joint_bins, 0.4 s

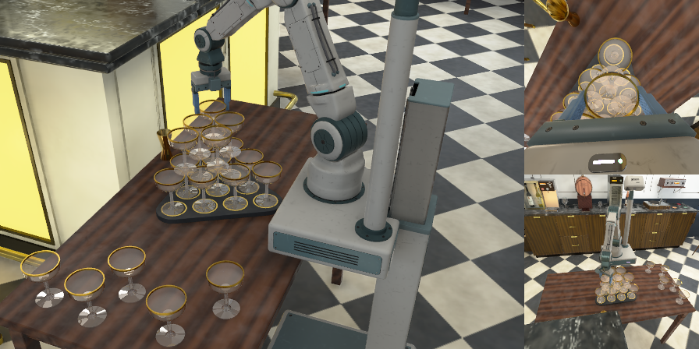R joints 25 22 5 109 -2 49 27, 497 -173 246, 1 0 -100, -72 -69 0, 85. Torso joints 594. Base. Camera -194 1251 1015, 29 -79 -54, -94 -35 1

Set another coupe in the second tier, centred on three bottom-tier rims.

128 129 128 129 128 126 128 193 128 128 128 128
